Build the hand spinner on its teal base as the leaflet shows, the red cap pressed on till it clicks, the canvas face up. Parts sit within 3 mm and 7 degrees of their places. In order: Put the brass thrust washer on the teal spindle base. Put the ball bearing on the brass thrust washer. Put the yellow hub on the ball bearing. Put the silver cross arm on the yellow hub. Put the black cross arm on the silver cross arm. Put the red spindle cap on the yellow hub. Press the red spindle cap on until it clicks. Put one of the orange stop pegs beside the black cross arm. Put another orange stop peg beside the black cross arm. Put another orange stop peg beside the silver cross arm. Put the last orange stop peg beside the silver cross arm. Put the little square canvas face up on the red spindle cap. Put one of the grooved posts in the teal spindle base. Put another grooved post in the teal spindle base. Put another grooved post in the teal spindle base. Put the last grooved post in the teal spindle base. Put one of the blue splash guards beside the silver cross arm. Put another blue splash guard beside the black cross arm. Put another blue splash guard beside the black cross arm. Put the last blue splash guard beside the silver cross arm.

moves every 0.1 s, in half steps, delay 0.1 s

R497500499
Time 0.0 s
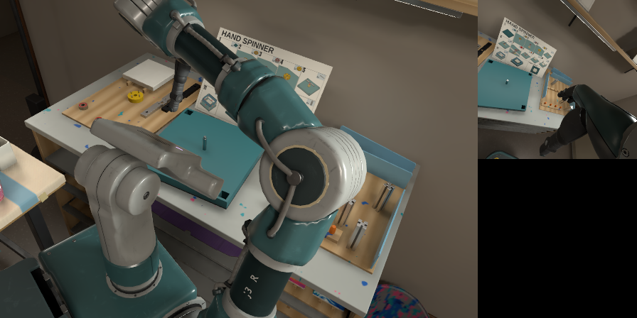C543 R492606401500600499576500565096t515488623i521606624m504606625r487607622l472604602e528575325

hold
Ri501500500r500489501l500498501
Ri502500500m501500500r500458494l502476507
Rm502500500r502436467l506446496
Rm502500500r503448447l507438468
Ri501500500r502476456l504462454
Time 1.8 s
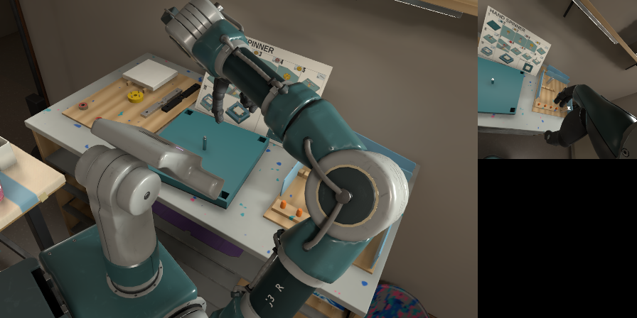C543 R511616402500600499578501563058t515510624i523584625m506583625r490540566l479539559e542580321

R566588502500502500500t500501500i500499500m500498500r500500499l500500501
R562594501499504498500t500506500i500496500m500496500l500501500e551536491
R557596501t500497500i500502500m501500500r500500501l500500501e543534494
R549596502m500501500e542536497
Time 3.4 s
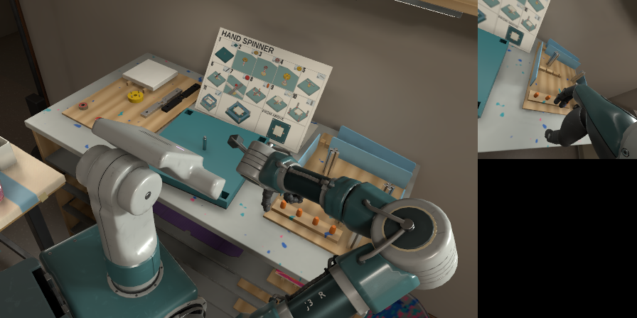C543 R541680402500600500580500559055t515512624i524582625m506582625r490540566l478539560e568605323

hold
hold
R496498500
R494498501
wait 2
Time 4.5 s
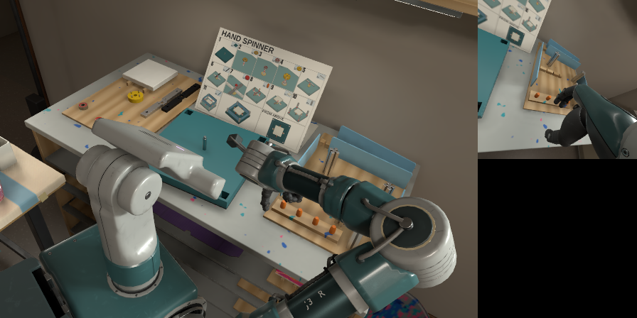C543 R540680403500600500580500560055t515512624i524582625m506582625r490540566l478539560e568605325

B509537546
B511546557
B512552566
B513557572
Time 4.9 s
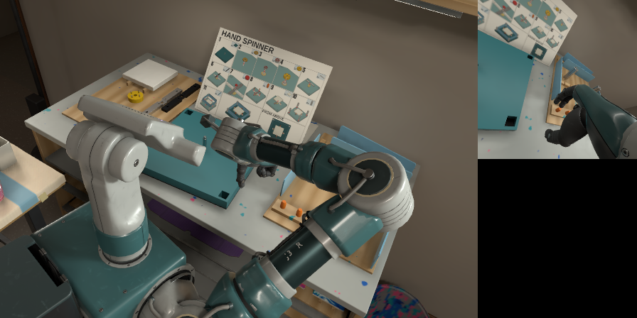C543 R522680425500600500572500569055t515512624i523582625m506582625r490540566l478539560e559605351

B514561577
B514563579
B513562578
B512560575
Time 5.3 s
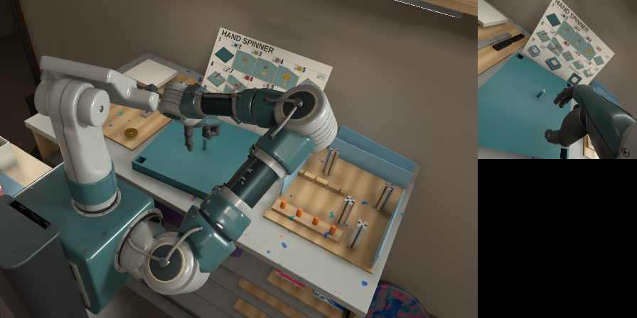C543 R484680458500600500555500583055t515512624i523582625m506582625r490540566l478539560e536605393

B512555570
B511549563
B510542554
B509534543
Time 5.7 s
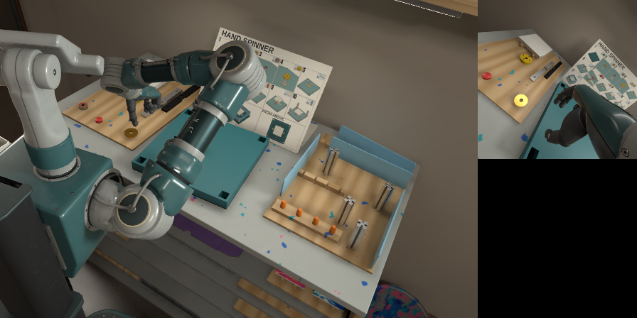C543 R441680479500600500537500593055t515512624i523582625m506582625r490540566l478539560e507605427

B507524531
B504513517
hold
hold
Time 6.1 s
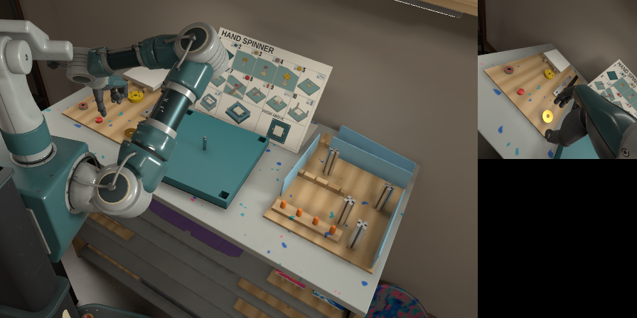C543 R420680487500600500527500596055t515512624i523582625m506582625r490540566l478539560e490605441

hold
hold
hold
R496500500
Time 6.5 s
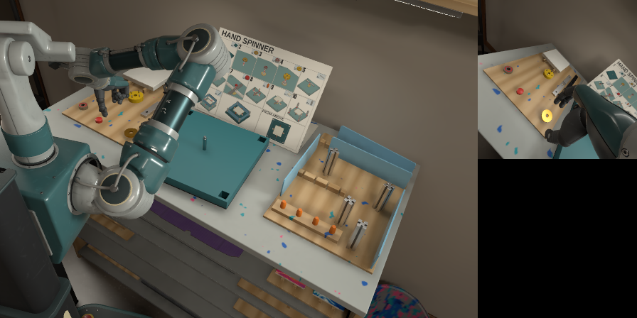C543 R422680486500600500528500596055t515512624i523582625m506582625r490540566l478539560e491605441

hold
hold
R502500504
R507504512
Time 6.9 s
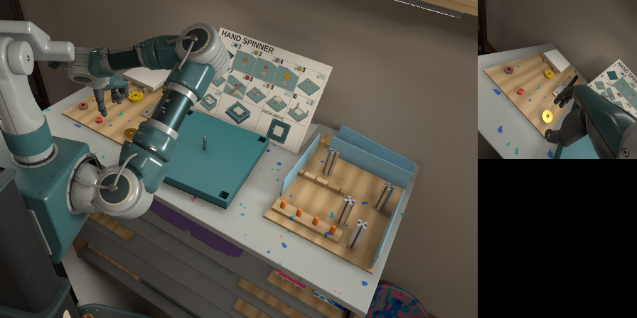C543 R421680486500600500527500596055t515512624i523582625m506582625r490540566l478539560e491605441

R519522522
R525542533
R529564535
R525578533e511546521
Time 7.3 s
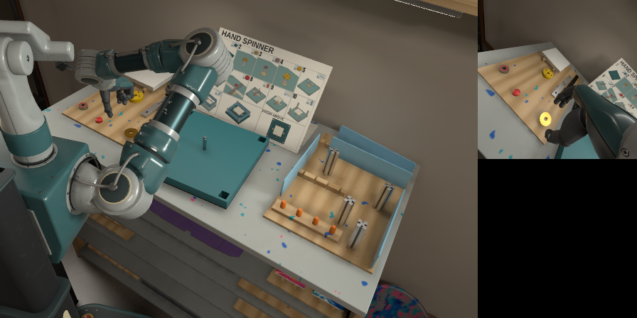C543 R425684491500600500527500596055t515512624i523582625m506582625r490540566l478539560e493609442

R519578522e503542521
R510570513e500538520
R504550505e498530516
R498532501e498518510
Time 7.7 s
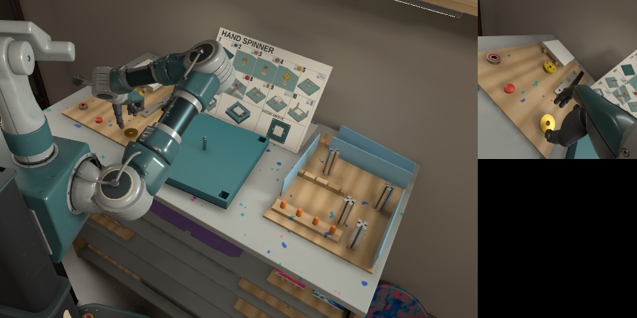C543 R429700496500600500527500596055t515512624i523582625m506582625r490540566l478539560e495618446

R497514499e498510505
hold
hold
hold
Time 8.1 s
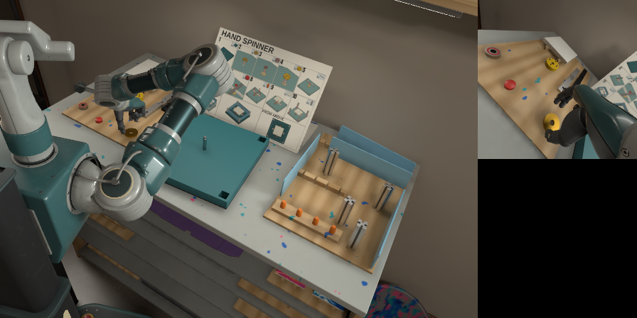C543 R429704497500600500527500596055t515512624i523582625m506582625r490540566l478539560e494620448

hold
R500504496
R504506494499500498500
R506508493
R503508492
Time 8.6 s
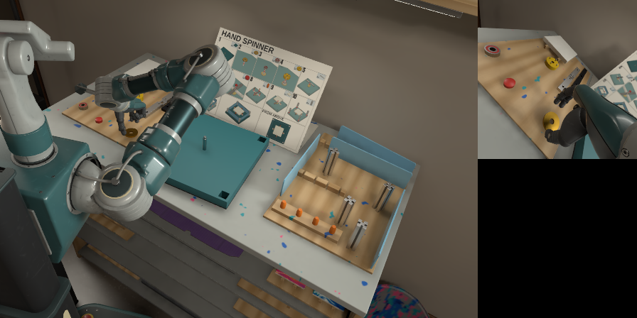C543 R430705496500600500527500596055t515512624i523582625m506582625r490540566l478539560e494620448

R501510493
R502510495
R503510497
R502510495
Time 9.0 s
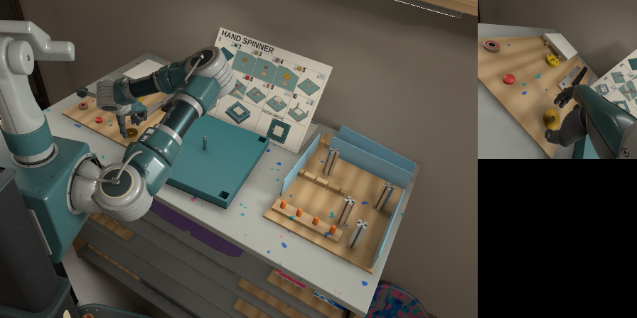C543 R431707495500600500527500596055t515512624i523582625m506582625r490540566l478539560e495621448

R502510495
R500510496
R499510498
R497510499
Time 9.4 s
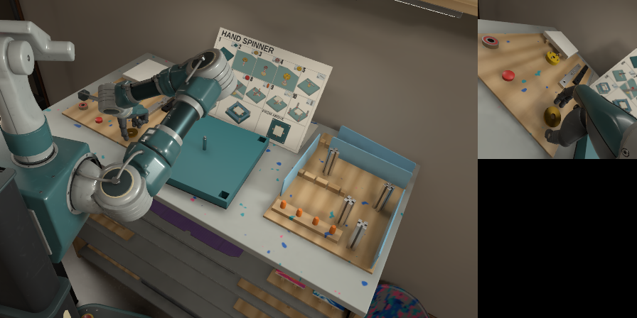C543 R432710495500600500527500596055t515512624i523582625m506582625r490540566l478539560e496623448

R497510499
R497510499
R497500499
hold
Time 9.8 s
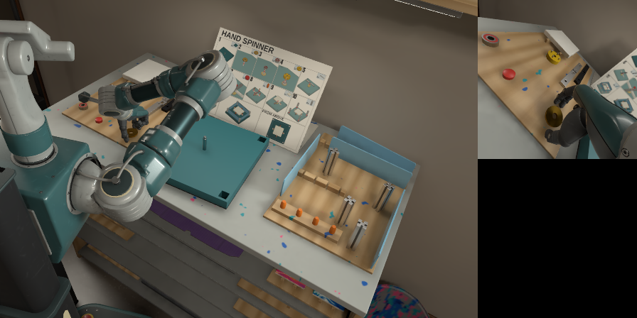C543 R432711495500600500527500596055t515512624i523582625m506582625r490540566l478539560e496624449

R499500498m501500500
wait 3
Rt500501500i500499500m500499500
Rt500505500i500495500m500495500
hold
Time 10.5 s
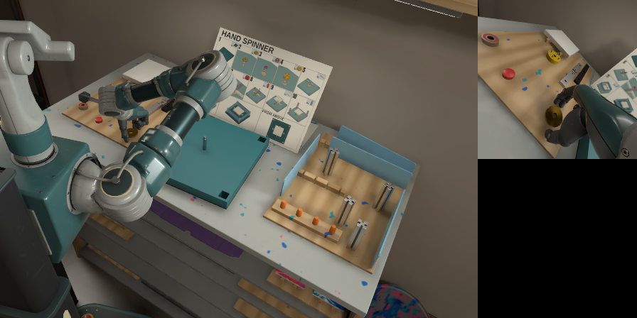C543 R432711495500600500527500596055t515512624i523582625m507582625r490540566l478539560e496624448

Rt500505500i500495500m500495500
Rt500504500i500495500m500495500
Rt500504500i500495500m500495500
Rt500504500i500495500m500495500
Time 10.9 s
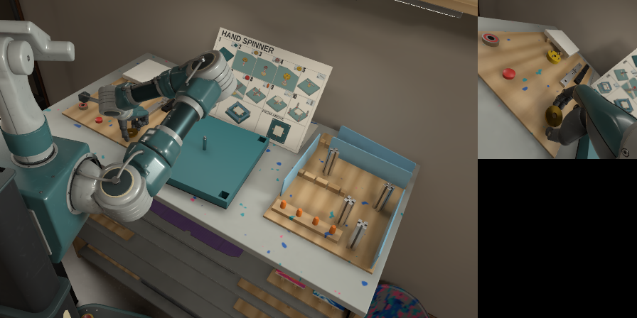C543 R432711494500600500527500596044t515516624i523574625m507575625r490540566l478539560e496624448

Rt500505500i500495500m500495500
Ri500495500m500495500
Rt500501500i501500500m500495500
Rt500502500i500499500m500499500
